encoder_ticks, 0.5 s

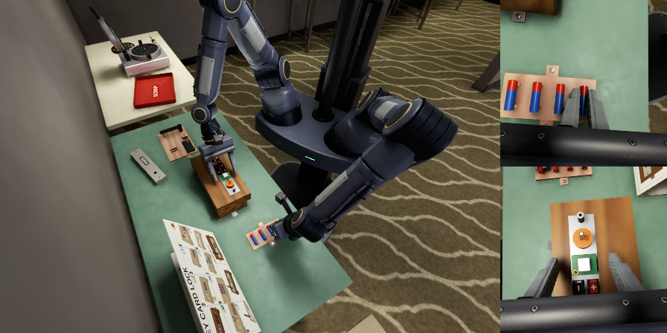R joints -14 35 -28 121 59 28 51, 421 -148 100, 19 45 -87, 92 -40 0, 66. L joints 7 56 4 97 6 41 59, 439 95 21, -21 -46 -86, -91 41 0, 10. Torso joints 436. Base. Camera 805 263 783, -51 -40 -76, -60 80 -1
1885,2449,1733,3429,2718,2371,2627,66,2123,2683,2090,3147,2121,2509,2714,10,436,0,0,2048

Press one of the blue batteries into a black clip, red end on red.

1862,2408,1669,3399,2626,2445,2688,66,2075,2609,2093,3172,2134,2551,2760,0,436,0,0,2048
